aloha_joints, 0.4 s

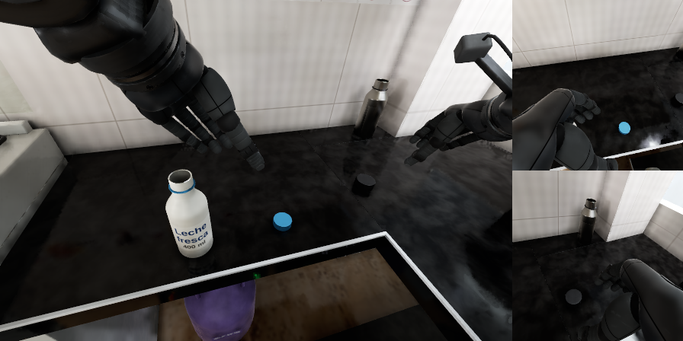R joints 57 93 -13 127 -106 94 -92, 402 -425 186, 34 20 -92, 62 -78 6, 68, tips 15 8 126, 21 90 126, 4 92 125, -12 95 122, -28 96 107. L joints 125 20 -68 110 93 -90 116, 368 -73 264, -10 -54 -84, -97 -12 19, 71, tips 15 -5 125, 21 -90 126, 4 -90 125, -12 -91 122, -27 -92 108. Torso joints 209. Camera 142 -26 407, 75 -23 -62, -26 -96 3
[2.184, 0.346, -1.189, 1.914, 1.615, -1.562, 2.031, 0.74, 0.015, -0.005, 0.125, 0.021, -0.090, 0.126, 0.004, -0.090, 0.125, -0.012, -0.091, 0.122, -0.027, -0.092, 0.108, 0.989, 1.625, -0.221, 2.209, -1.844, 1.639, -1.601, 0.71, 0.015, 0.008, 0.126, 0.021, 0.090, 0.126, 0.004, 0.092, 0.125, -0.012, 0.095, 0.122, -0.028, 0.096, 0.107, 0.209]

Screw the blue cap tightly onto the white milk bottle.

[2.163, 0.097, -1.381, 1.762, 1.464, -1.559, 1.913, 0.75, 0.015, -0.003, 0.125, 0.021, -0.090, 0.126, 0.004, -0.091, 0.125, -0.013, -0.091, 0.122, -0.027, -0.092, 0.108, 1.066, 1.281, -0.354, 2.015, -2.106, 1.788, -2.012, 0.83, 0.015, 0.000, 0.124, 0.021, 0.094, 0.126, 0.004, 0.094, 0.125, -0.012, 0.095, 0.122, -0.028, 0.096, 0.107, 0.210]
